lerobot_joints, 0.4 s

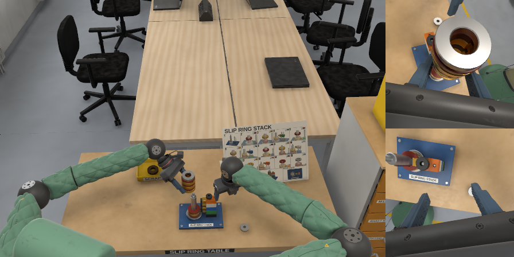R joints 103 78 -108 119 -96 72 22, 668 -463 202, 20 7 -98, 33 -94 0, 75. L joints 77 9 -80 83 111 -68 125, 715 -300 219, -37 -59 -72, -85 53 1, 56. Torso joints 701. Base. Camera -398 -306 1490, 76 -2 -65, -5 -100 -3
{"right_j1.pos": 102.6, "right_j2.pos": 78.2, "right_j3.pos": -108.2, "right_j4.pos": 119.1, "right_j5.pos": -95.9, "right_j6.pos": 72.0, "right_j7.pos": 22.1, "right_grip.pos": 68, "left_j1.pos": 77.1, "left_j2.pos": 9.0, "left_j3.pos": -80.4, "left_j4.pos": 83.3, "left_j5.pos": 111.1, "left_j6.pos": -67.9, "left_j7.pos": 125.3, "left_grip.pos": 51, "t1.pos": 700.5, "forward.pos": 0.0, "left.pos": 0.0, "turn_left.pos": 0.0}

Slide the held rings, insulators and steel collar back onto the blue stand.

{"right_j1.pos": 99.1, "right_j2.pos": 79.3, "right_j3.pos": -112.8, "right_j4.pos": 113.4, "right_j5.pos": -92.3, "right_j6.pos": 72.1, "right_j7.pos": -27.8, "right_grip.pos": 48, "left_j1.pos": 75.8, "left_j2.pos": 7.0, "left_j3.pos": -81.6, "left_j4.pos": 80.3, "left_j5.pos": 110.6, "left_j6.pos": -66.4, "left_j7.pos": 123.3, "left_grip.pos": 38, "t1.pos": 702.0, "forward.pos": 0.1, "left.pos": 0.0, "turn_left.pos": 0.0}
